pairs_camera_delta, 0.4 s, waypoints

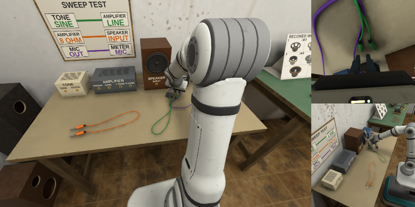R 135 -76 781, 23 28 93, -90 -29 31, 17. Base. Camera 1331, 0 -73 -68

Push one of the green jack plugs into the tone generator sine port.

position x=-7 y=+26 z=-6 rotation rx=+0.0 ry=-0.1 rz=+0.0 | base forward=+0 left=+0 turn_left=+0.0
